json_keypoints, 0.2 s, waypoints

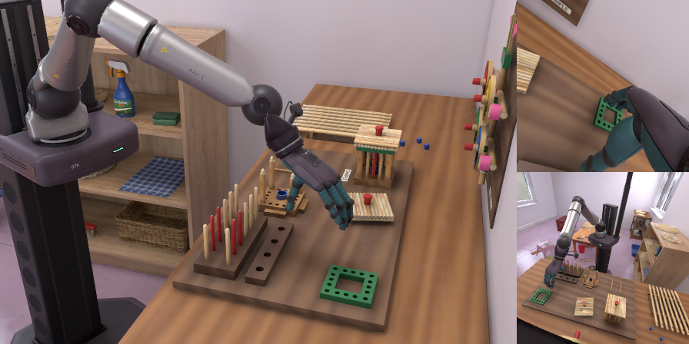R 703 154 125, 1 -1 -100, 97 25 1, 96, tips 15 -12 123, 21 106 124, 4 106 125, -12 107 121, -28 103 103. Base. Camera 1224 -633 684, -58 68 -45, 76 65 0
{"arm": {"points": [701.8, 155.3, 245.0, 646.7, 139.5, 124.6, 759.0, 168.5, 125.3], "thumb": [15.2, -11.8, 122.6], "index": [20.9, 105.8, 124.1], "middle": [3.7, 105.9, 124.8], "ring": [-12.4, 106.7, 121.5], "little": [-27.8, 103.5, 102.7]}, "base": [0.0, 0.0, 0.000]}

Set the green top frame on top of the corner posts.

{"arm": {"points": [773.7, 125.6, 228.9, 719.8, 107.4, 108.4, 829.8, 144.1, 109.5], "thumb": [15.3, -11.9, 122.6], "index": [20.9, 105.7, 123.9], "middle": [3.6, 106.1, 124.8], "ring": [-12.2, 106.6, 121.5], "little": [-27.9, 104.4, 102.2]}, "base": [-0.2, 0.1, 0.000]}
